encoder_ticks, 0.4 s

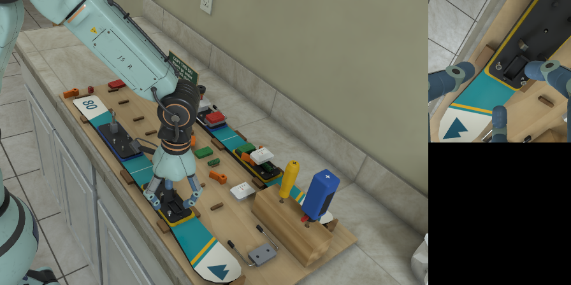R joints 37 11 116 7 47 -46, 323 -244 98, 0 0 -100, 100 9 0, 59, tips 0 -38 147, 33 19 147, -33 19 146. Torso joints 279. Base. Camera -33 -741 750, 53 58 -62, 80 -59 13
2469,2171,3368,2123,2584,1523,59,0,-38,147,33,19,147,-33,19,146,279,0,0,2048

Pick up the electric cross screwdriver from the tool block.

2473,2173,3364,2124,2586,1518,60,0,-38,147,33,19,147,-33,19,146,279,0,-3,2048
